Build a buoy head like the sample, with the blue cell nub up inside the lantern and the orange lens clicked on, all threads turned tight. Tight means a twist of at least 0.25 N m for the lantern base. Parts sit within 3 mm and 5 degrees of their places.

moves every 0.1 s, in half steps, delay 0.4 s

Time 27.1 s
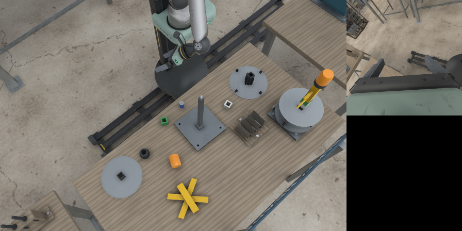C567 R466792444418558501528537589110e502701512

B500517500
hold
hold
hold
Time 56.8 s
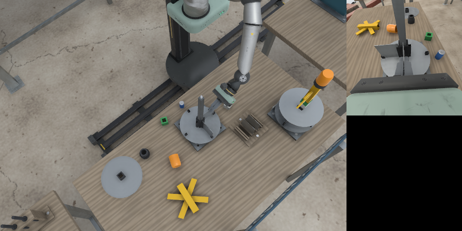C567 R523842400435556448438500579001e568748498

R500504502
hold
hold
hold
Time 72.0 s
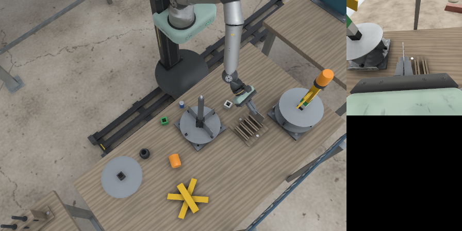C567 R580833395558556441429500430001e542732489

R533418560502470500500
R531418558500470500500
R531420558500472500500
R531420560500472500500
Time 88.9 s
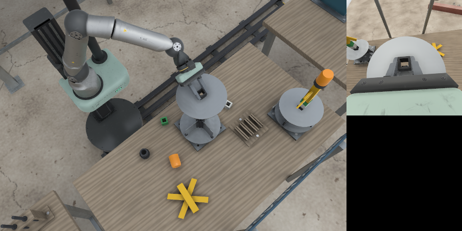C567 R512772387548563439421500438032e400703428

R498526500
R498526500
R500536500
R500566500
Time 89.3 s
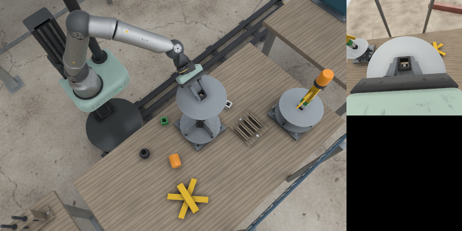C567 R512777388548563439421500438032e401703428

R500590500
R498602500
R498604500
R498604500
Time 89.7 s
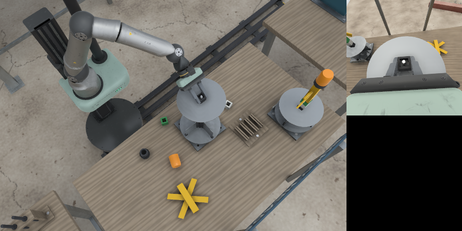C567 R512785387548563439421501438032e404704428

R498604500e557540490
R498602500
R500600500
R498580500
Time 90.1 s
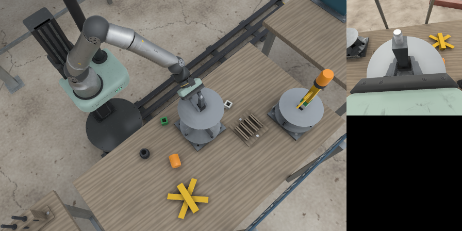C567 R512808387548563439421500438032e414710427

R498554500
R498532500
R500520500500500500524
R500508500
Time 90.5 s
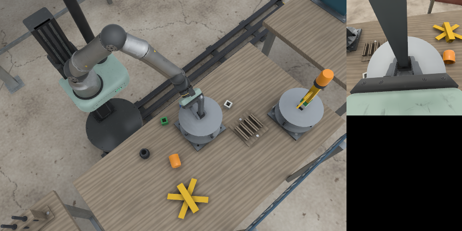C567 R512830388548563439421500438032e427720425

hold
hold
hold
hold
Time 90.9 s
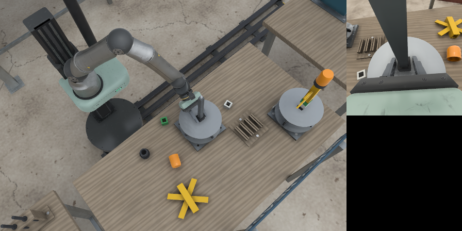C567 R512837387548563439421500438056e433725425

R476478532
R458460562500498500500
R480466576498496498500
R521486576496492499510
R551496576493490497500
R567496573493488495500
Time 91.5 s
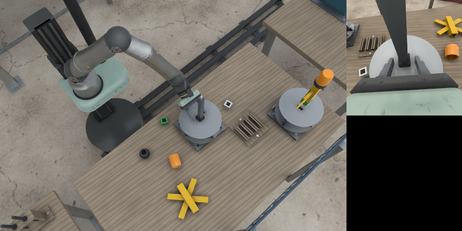C567 R509834392548563439422501438056e431723426

R577500572493486493500
R579502572493486493500
R580510567495486493500
R579524555493486493500
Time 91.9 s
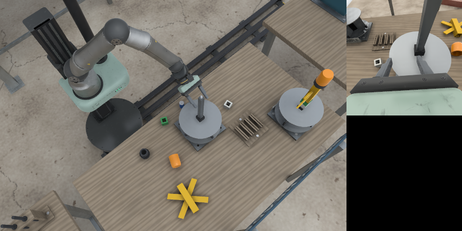C567 R515830409554560440426500433066e430722433

R573546532493484491500
R566568507495484491500
R550582483495488493500
R538584470495490495500
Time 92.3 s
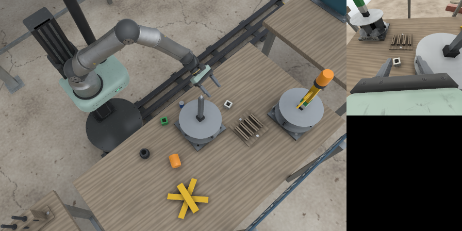C567 R532832424563554444433500426066e437730440

R528570468497490494500
R518554473499492496500
R508530487500496498500
hold
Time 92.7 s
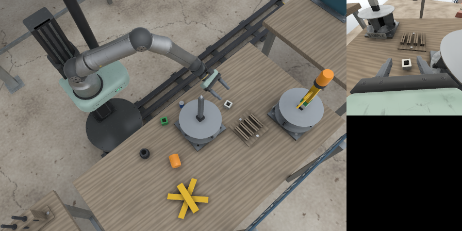C567 R545847425571548448441500419066e448746442

hold
R509522493
R516542488
R516544488
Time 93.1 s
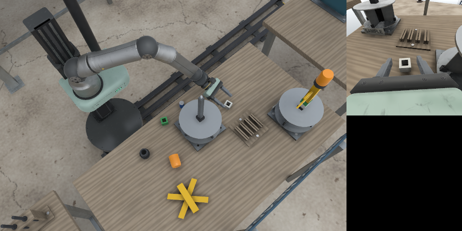C567 R549857421574545450444500417066e453757440

R513532490
R509524493
R506516497
R502506500
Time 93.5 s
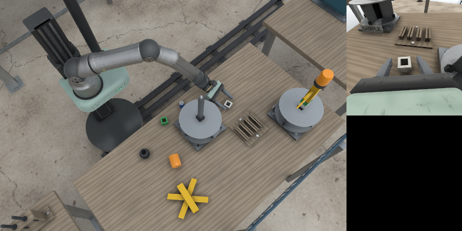C567 R551863419574546450444500417066e454762439

hold
R500500500500500500460
R500500500500500500460
R500500500500500500460
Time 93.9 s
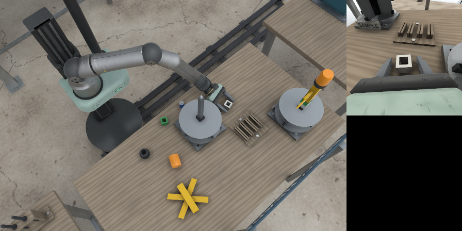C567 R553867418574545450444500417066e456768439

R500500500500500500490
R500500500500500500490
R500500500500500500490
hold
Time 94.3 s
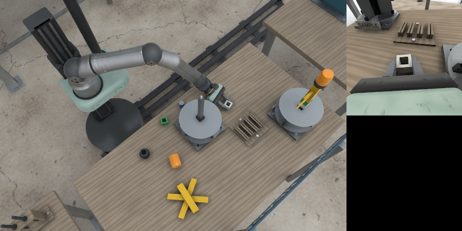C567 R553867418574545450444500417036e456768439

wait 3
R498454500500506500500e492466497
R496410503500514500500
R494396503500524502500
R493408505502532502500
R486404502502532502500
R480400499503528504500
R474400490505522503500
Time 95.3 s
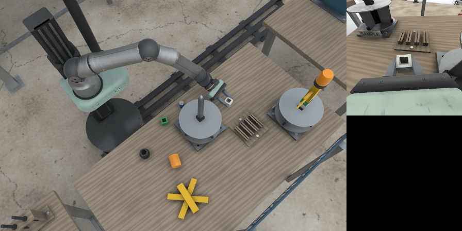C567 R552855418570545445438500421036e454761439

R471402482505514505500e464434477
R468404476505508505500e457430470
R466406475507504505500
R464408473507500505500
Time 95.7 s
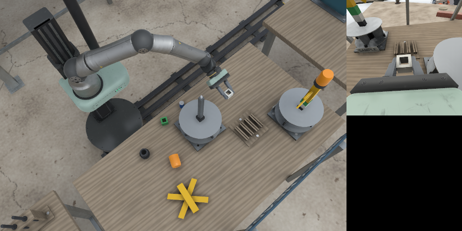C567 R549833418556548432423500437036e449749442

R463408469507498505500
R463410469507496505500
R461410467507494507500
R461410467507494507500
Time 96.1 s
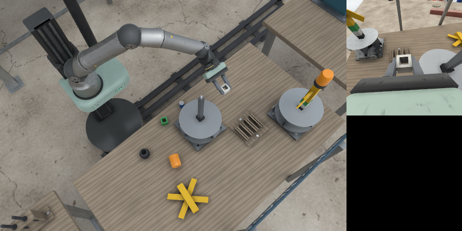C567 R541812413550553432419500441036e440733436

R461412465507496505500
R456416462505496503500
R451422456500496500500
R444448449491500491500
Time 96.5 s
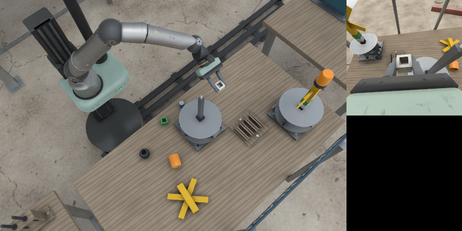C567 R533792406550559437422500438036e425718430

R441474444482504484500
R451494452482504484500
R463504467484504488500
R481506482
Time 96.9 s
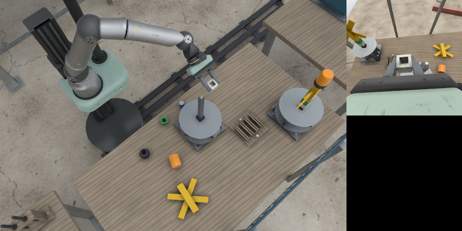C567 R523774397552560439424500435036e410707427

hold
hold
hold
R500518500
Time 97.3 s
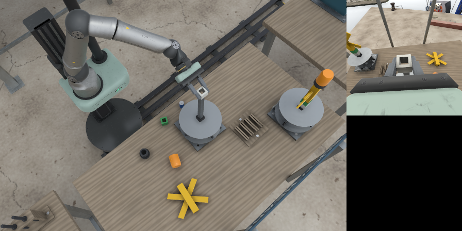C567 R513773387555546431422500437036e401703428

R500534500500500498500
R502534500
R500526500
R500528500
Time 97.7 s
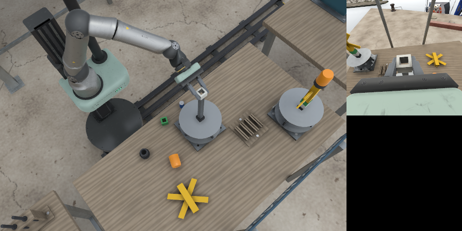C567 R513773387555546431422500438036e400703428

R500536500
R500560500
R500580500
R500588500
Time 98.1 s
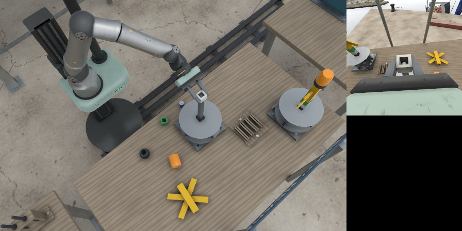C567 R513780387556546431422501438036e404704428

R500588500
R500590500
R500590500
R500588500
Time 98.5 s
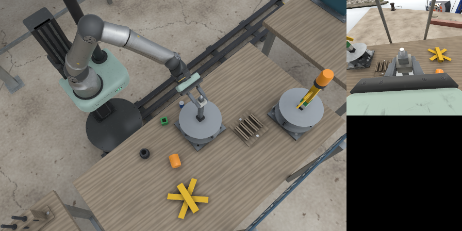C567 R513795387556546431422501438036e410708427

R500586500
R500572500
R500554500
R500532500e519522489
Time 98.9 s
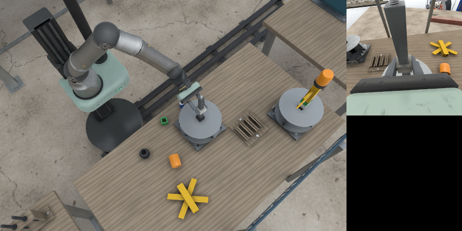C567 R513815387556546431422500438036e422716425

R500520500500500500524
hold
R500502500
hold
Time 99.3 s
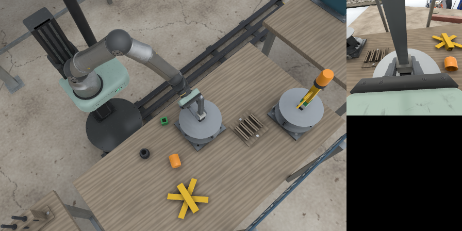C567 R513829387556546430422500438036e432725423

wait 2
R476480530
R452464557
R431478556502506502500
R420506534505512505507
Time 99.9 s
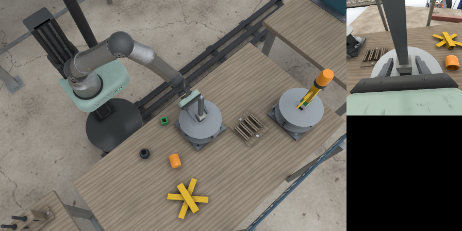C567 R513831387556546431422500438060e433727422

R407514517507516505500
R400514508509518505500
R400520504509520507500
R401530502509520507500
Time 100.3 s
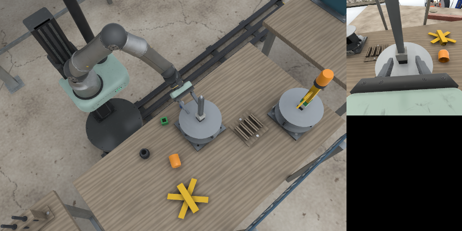C567 R501827397553547430420500440061e428720427

R413552502509522507500
R431574500509522505500
R450588501511520505500
R460590502509518505500
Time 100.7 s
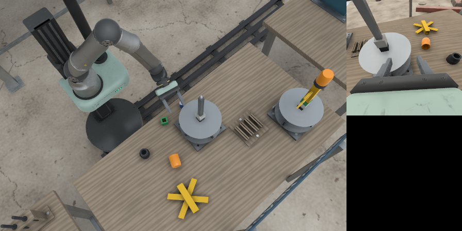C567 R479830399542553426413500451067e423716428

R472578502507516503500
R482558503506512501500
R490532501504506501500
hold
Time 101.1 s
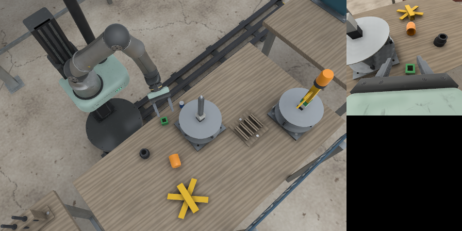C567 R465847399528560425406500465067e430722428

hold
hold
R503520490
R505540481
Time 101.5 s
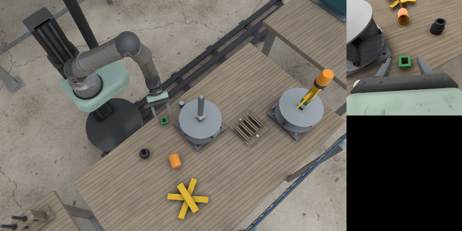C567 R462858399522563425404500472067e438732426

R505542481
R504532485
R503522490
R503514493
R501508496
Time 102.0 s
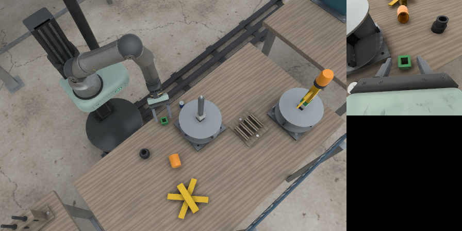C567 R462862397522563425404500472067e441736425

hold
R500500500
R500498502500500500460
R500498502500500500460
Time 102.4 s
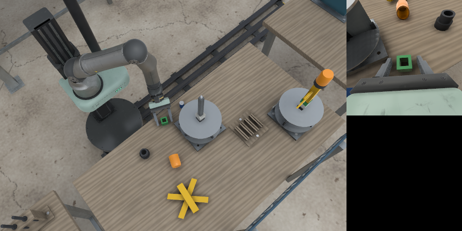C567 R463867395522563425404500472067e444741424

R500500500500500500460
R500500500500500500490
R500500500500500500490
R500500500500500500490
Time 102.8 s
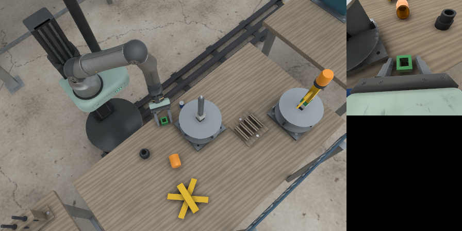C567 R463868395522563425404500472046e444742423

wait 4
R504454501502504500500
R510408503506506501500
R517394504510510503500
R525398505515516504500
R531398508517516504500
R533398507515514504500
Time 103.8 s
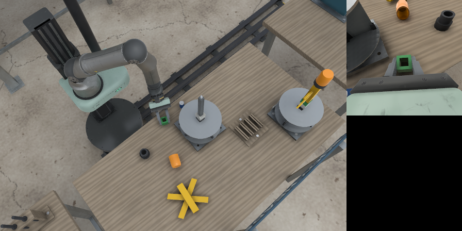C567 R464864395521563425404500473036e442738424

R535400503510510503500
R536400499508502501500
R538398495504494499500
R539398492498488500500
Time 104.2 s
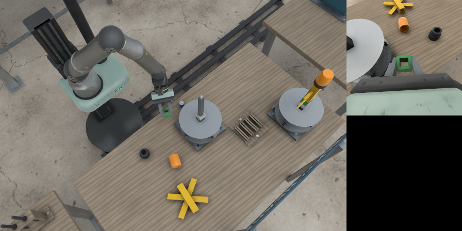C567 R469840396512571431402500483036e424717423

R541398490494482499500
R542398486492476499500
R544396484490472497500
R546398483487470496500
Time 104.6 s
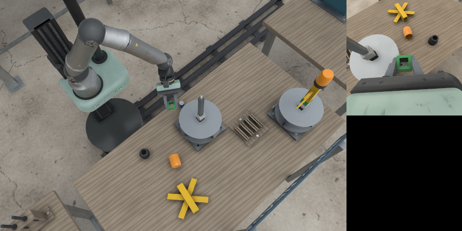C567 R477818396510576436401500485036e409708423

R548400483487468494500
R554404482489466493500
R570422482491468493500
R584448482491472495500
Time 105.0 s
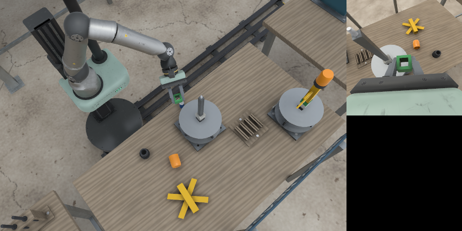C567 R486795393522572434405500468036e398702426

R579482485493480497500
R561506491498490498500
R534510497500496498500
R510506499
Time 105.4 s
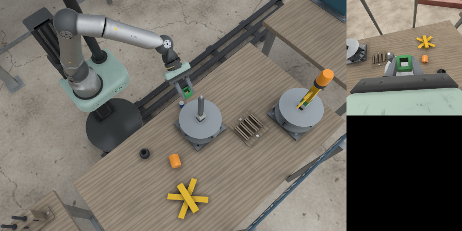C567 R499774390542565436416500446036e392700426

hold
hold
R498518500
R498532502
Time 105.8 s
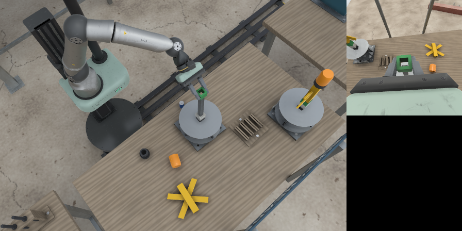C567 R513773387548563439422500438036e400703423

R500534500
R500528500e511506490
R500528500
R500538500
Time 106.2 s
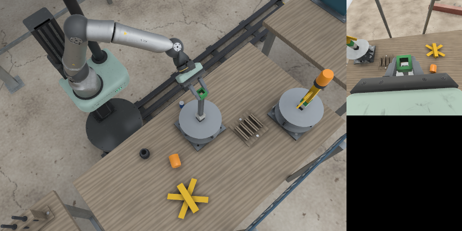C567 R512774387549563439422500438036e400703423

R500562500
R500584500
R500596500
R500596500
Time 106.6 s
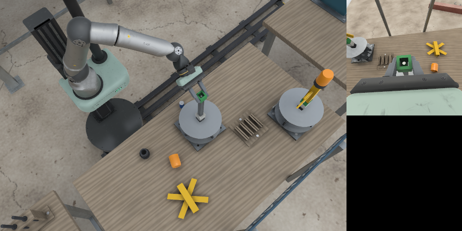C567 R512781387549563439422500438036e403705421

R500596500
R498592500
R498574500
R500556500
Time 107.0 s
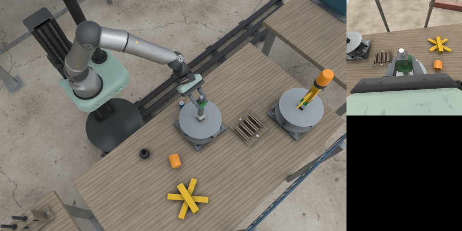C567 R512798387549563439422500438036e410709420

R500536500
R500520500500500500524
hold
hold
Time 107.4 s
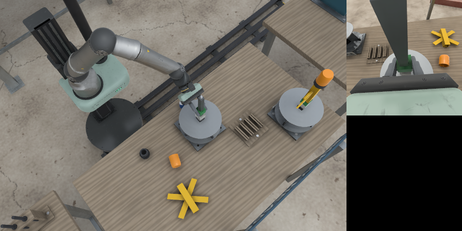C567 R512818387549563439422500438036e421716418

R500500500
hold
hold
hold
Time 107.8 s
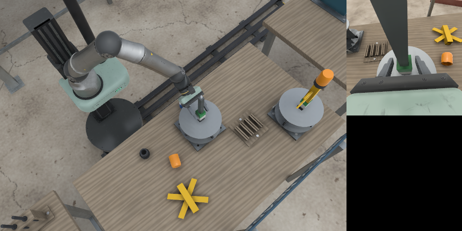C567 R512823388549563439422500438060e424719417

R474476532
R452452561500504500500
R461432556504514501500
R486428532509526507495
R503424518511534508500e484488504
R510426513513534506500
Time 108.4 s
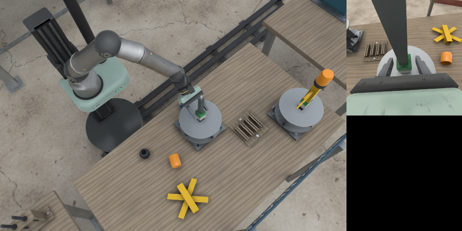C567 R510822390548563439422500438060e422717418

R511430507513536506500
R511428508513536506500
R514428510513534504500
R513428508512534502500
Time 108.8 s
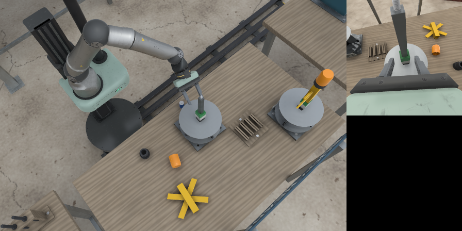C567 R506805399536567435412500452055e414711423

R511430508514536502500
R511432507514536502500
R510440499512534500500
R509452491512534498500
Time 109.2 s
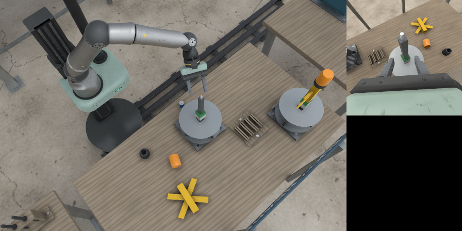C567 R508789401515575436403500477055e416712423

R503466479514534498500
R500478470514534498500
R498488460514536496500
R496496454514536496500
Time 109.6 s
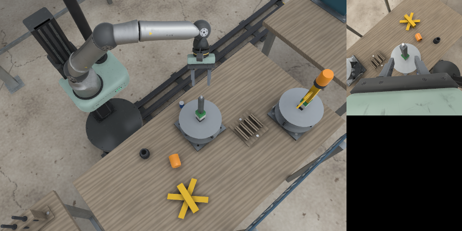C567 R511774402498582443400500504055e423717424

R493502449513534494500
R494508444513534492500
R492512441513534492500
R493516438511534492500
